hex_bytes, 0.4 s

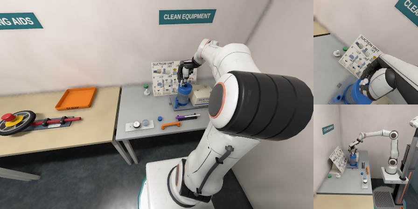R 185 448 639, 0 100 0, -24 0 97, 20, tips 21 45 177, 33 82 178, 8 90 178, -15 61 79, -31 59 72. Base. Camera 691, 0 74 68, 100 0 0

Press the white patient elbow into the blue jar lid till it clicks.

8038018768018037F3F72800800800800800800800800800800800800800800800800800800
